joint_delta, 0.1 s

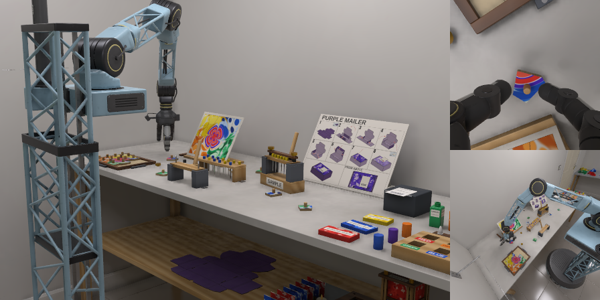R joints -28 66 21 80 -31 39 0, 643 507 75, 0 0 -100, 47 88 0, 32, tips 0 -29 176, 30 125 157, 0 27 178, -30 124 157. Torso joints 681. Camera -824 -1824 583, 61 77 -19, 79 -62 0

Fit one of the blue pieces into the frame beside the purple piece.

R509520504467491514459501t500499500i500501500m500501500r500500500
